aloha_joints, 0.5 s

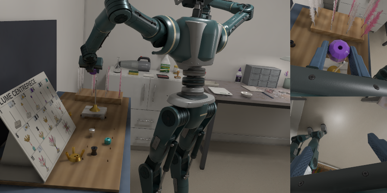R joints 17 124 -4 99 125 -99 5, 313 -475 502, 0 0 -100, 0 -100 0, 110. L joints 40 115 -79 123 0 24 70, 341 388 260, 63 -52 -58, -64 -77 0, 40. Torso joints 487. Base. Camera -784 1070 548, 69 -66 -30, -66 -74 11
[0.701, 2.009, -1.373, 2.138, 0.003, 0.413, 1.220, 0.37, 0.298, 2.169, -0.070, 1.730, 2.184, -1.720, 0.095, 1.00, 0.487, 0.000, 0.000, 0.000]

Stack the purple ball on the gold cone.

[0.757, 2.044, -1.477, 2.195, 0.037, 0.401, 1.130, 0.27, 0.298, 2.169, -0.069, 1.730, 2.184, -1.720, 0.095, 1.00, 0.487, 0.000, 0.000, 0.000]
